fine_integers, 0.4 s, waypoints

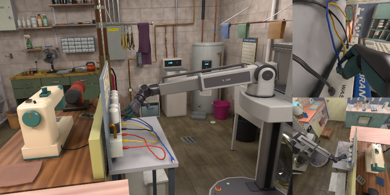R 857 -17 78, 77 11 -63, -13 99 1, 0, tips 15 36 121, 16 59 122, 7 32 70, -8 28 64, -17 31 56. Base. Camera 727 1209 591, 0 -96 -30, -100 1 -4
85739,-1701,7824,-1450,22515,771,0,1533,3610,12112,1621,5893,12164,699,3249,6955,-792,2849,6350,-1702,3084,5604,0,0,0

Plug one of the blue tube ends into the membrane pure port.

87080,-1744,7796,-1444,22500,764,0,1775,6007,11013,2039,3563,11260,701,3262,6923,-770,2891,6231,-1617,3079,5677,11,-4,-4
